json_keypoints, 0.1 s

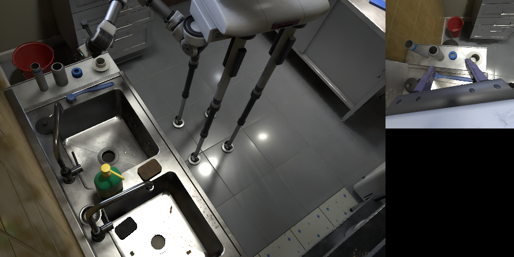R 727 -93 511, 28 -54 -79, -88 -47 1, 72. Base. Camera 831 927 1629, -32 -40 -86, -91 39 15
{"arm": {"points": [693.7, -27.6, 605.8, 768.1, -71.2, 510.5, 686.8, -114.5, 511.3]}, "base": [0.0, 0.0, 0.000]}

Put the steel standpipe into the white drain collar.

{"arm": {"points": [702.6, -31.4, 597.8, 778.9, -71.7, 502.5, 699.5, -118.5, 503.3]}, "base": [0.1, 0.0, 0.000]}
